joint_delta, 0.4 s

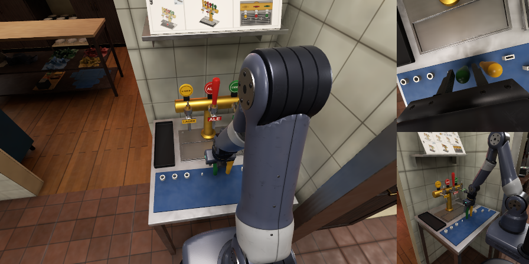R joints -2 30 119 -1 13 1, 434 10 99, 31 0 -95, 2 -100 0, 43. Torso joints 511. Base. Head -8 47. Camera 20 143 756, 67 -9 -74, -13 -99 0

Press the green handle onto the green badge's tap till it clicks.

R500502501499497500478 B500500500
